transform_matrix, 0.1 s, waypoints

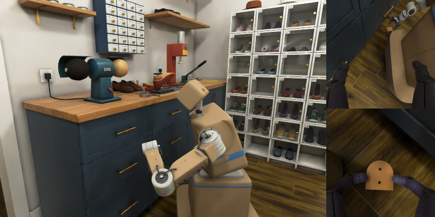R 200 -350 72, 44 7 -90, 14 -99 0, 46, tips 0 -33 132, 0 29 131. L 363 65 469, -13 -58 -80, -99 0 16, 126, tips 0 75 146, 0 -74 147. Base. Camera 316 1200 1135, 2 -98 -22, -100 -2 0
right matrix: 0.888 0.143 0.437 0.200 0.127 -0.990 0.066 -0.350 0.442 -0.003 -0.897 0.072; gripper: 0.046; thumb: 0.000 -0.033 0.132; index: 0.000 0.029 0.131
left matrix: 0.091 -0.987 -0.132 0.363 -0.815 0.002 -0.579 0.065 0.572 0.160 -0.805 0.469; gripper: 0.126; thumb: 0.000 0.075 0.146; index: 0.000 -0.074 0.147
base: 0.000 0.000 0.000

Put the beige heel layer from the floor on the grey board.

right matrix: 0.890 0.144 0.433 0.202 0.126 -0.990 0.070 -0.350 0.438 -0.008 -0.899 0.113; gripper: 0.032; thumb: 0.000 -0.023 0.128; index: 0.000 0.012 0.124
left matrix: 0.088 -0.988 -0.129 0.363 -0.817 0.003 -0.576 0.066 0.569 0.156 -0.807 0.511; thumb: 0.000 0.076 0.145; index: 0.000 -0.075 0.147
